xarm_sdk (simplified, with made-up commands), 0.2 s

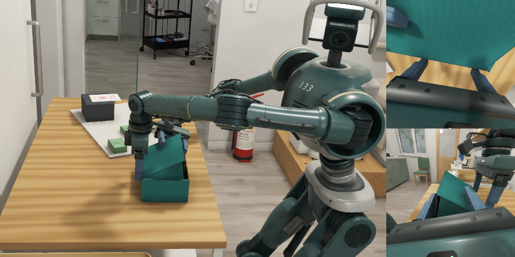R 472 -48 966, 1 100 0, 95 -1 31, 65. L 579 24 931, 1 -1 -100, 3 100 -1, 100. Base. Camera 605 1312 1639, -13 -91 -40, -99 10 8
right.set_servo_cartesian([472.1, -48.0, 966.2, 89.8, -71.9, 179.5])
right.set_gripper_position(501)
left.set_servo_cartesian([579.0, 23.9, 931.2, -179.3, 0.4, 178.5])
left.set_gripper_position(772)
base.move(0.0, 0.0, 0.0)

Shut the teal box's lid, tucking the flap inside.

right.set_servo_cartesian([472.1, -48.8, 957.8, 90.4, -72.1, 178.8])
right.set_gripper_position(496)
left.set_servo_cartesian([578.5, 23.4, 930.8, -179.2, 0.2, 178.3])
base.move(0.0, -0.1, 0.0)
